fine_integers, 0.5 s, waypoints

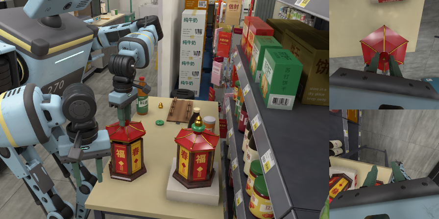R 468 -393 241, 0 0 -100, -80 -60 0, 39. L 399 -57 220, 0 0 -100, -13 -99 0, 27. Base. Camera 810 -840 701, -28 85 -44, 95 32 2
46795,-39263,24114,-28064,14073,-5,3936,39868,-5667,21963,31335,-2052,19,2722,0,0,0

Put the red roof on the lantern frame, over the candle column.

46901,-39307,24191,-28146,13984,-43,3936,39868,-5667,19563,31414,-1952,-33,41,-44,-3,1
